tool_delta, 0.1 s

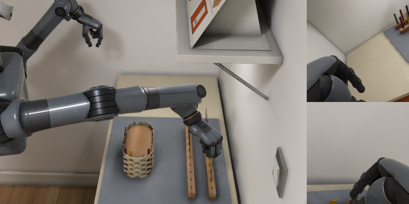R 204 1008 1238, 8 100 0, 77 -7 -64, 0, tips 17 36 123, 24 55 125, 6 44 75, -13 40 67. L -250 854 1792, 0 100 0, -99 0 -17, 5, tips 17 -32 124, 25 -61 125, 6 -44 75, -13 -40 67. Base. Camera 1134, 0 54 84, 100 0 0

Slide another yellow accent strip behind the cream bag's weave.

R500500500t500504500i500495500m500500501r500500501 L500500500500500500499t500500500i500500500m500500500r500500500 B500500500
